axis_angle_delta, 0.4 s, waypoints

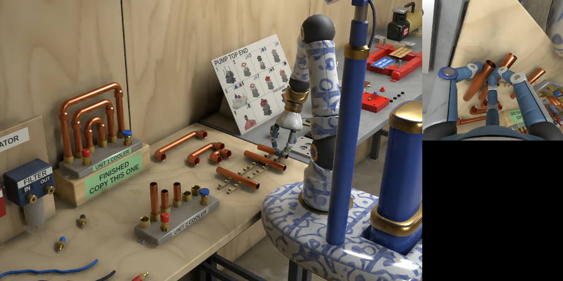R 331 -166 46, 0 35 -94, 0 94 35, 11, tips 0 -28 146, 4 4 146, -6 3 145. Base. Camera -665 1375 1053, 57 -67 -47, -76 -65 0

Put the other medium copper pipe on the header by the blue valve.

position: 0.7 3.8 6.2; rotation: 0.49 0.43 -0.76 18.3; gripper: 2.0; thumb: 0.0 2.4 -1.1; index: -2.8 -1.7 -2.5; middle: 2.6 -1.5 -2.2
base: 0.0 0.0 0.0
